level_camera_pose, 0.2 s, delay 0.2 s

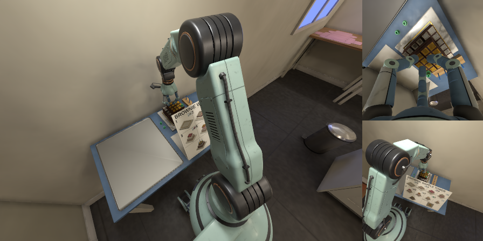R -68 538 545, 1 100 1, 57 -1 82, 21, tips 0 -18 147, 16 9 146, -16 9 147. Base. Camera 700, 0 80 60, 100 0 0
R483635386501600501557499582021t500500500i500500500m500500500 B500500500

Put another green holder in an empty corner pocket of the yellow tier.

R473648366500600500586500551021i500500501
